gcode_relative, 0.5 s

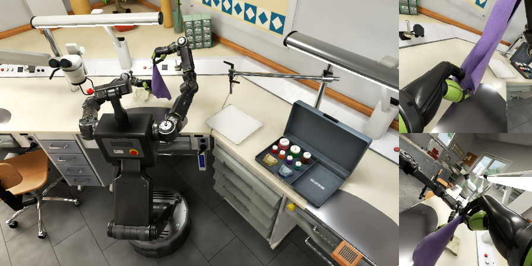R 537 -75 345, -9 50 -86, -14 85 51, 0, tips 17 55 118, 25 57 126, 5 44 119, -10 43 56, -22 42 51. L 512 -35 139, -56 -64 -52, -75 66 0, 11, tips 15 -35 123, 23 -60 125, 6 -61 125, -10 -40 65, -21 -39 59. Base. Camera -938 -536 1235, 69 10 -71, 8 -99 -6

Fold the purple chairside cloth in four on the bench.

T2 G91 G1 X0.0 Y0.0 Z0.0 A0.0 B0.0 C0.0 S0.0
T2 M100 (thumb) 1.2 -13.2 -4.4
T2 M100 (index) -0.9 6.7 -1.7
T2 M100 (middle) -0.9 8.3 -2.8
T2 M100 (ring) 0.1 -0.2 -1.2
T2 M100 (little) 0.3 -1.0 -1.9
